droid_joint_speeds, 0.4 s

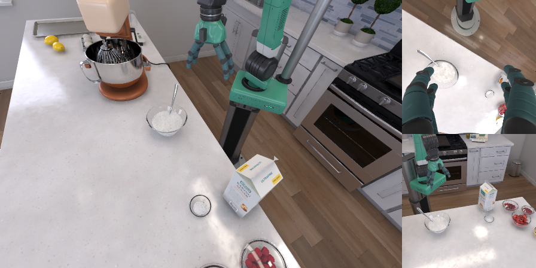R joints 33 7 95 6 82 -112, 385 -181 319, 1 11 -99, 22 97 11, 126, tips 18 -74 147, 18 74 147, -18 74 147, -18 -74 147. Torso joints 835. Camera 942 -56 652, -62 -14 -77, -32 94 9

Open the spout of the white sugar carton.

[-0.07, 0.14, -0.15, 0.32, 0.08, 0.65, 0.00, 0.000, 0.000, 0.000, 0.000, 0.000, 0.000, 0.000, 0.000, 0.000, 0.000, 0.000, 0.000, 0.000]
